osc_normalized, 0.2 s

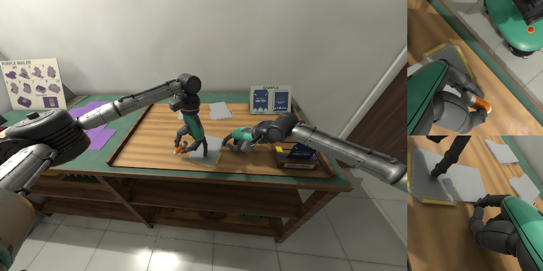R 572 48 773, 2 6 -100, 60 80 7, 0, tips 33 78 95, 29 110 122, 6 40 64, -10 37 59, -22 37 55. L 498 239 828, -23 60 -76, 9 79 60, 12, tips 16 -32 124, 21 -59 127, 4 -58 126, -18 -136 106, -20 -37 55. Base. Head 18 29. Camera 189 28 1205, 69 27 -67, 30 -95 -7

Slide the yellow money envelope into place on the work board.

[0.071, 0.133, -0.002, 0.000, 0.000, 0.000, 1.00, 0.000, 0.000, 0.000, 0.000, 0.000, 0.000, 0.000, 0.000, 0.000, 0.000, 0.000, 0.000, 0.000, 0.000, 0.000, 0.000, 0.000, 0.000, 0.000, 0.000, 0.000, 1.00, 0.000, 0.000, 0.000, 0.000, 0.000, 0.000, 0.000, 0.000, 0.000, 0.000, 0.000, 0.000, 0.000, 0.000, 0.000, 0.000, 0.000, 0.000, 0.000, 0.000]
